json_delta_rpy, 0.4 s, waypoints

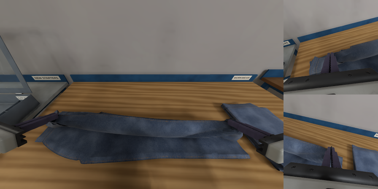R 398 -407 134, 87 18 -45, 20 -98 0, 5. L 414 396 156, 85 -24 -46, -27 -96 0, 2. Base. Head 0 40. Camera 155 0 503, 77 0 -64, 0 -100 0

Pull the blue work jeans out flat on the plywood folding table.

{"right": {"position": {"x": -34.4, "y": -1.8, "z": -20.2}, "rotation": {"roll": 0.1, "pitch": -1.0, "yaw": 1.3}, "grip": 0.00}, "left": {"position": {"x": -33.1, "y": 1.8, "z": -27.3}, "rotation": {"roll": -0.1, "pitch": -1.6, "yaw": -2.1}, "grip": 0.00}, "base": {"forward": 0.1, "left": 0.0, "turn_left": 0.0}}
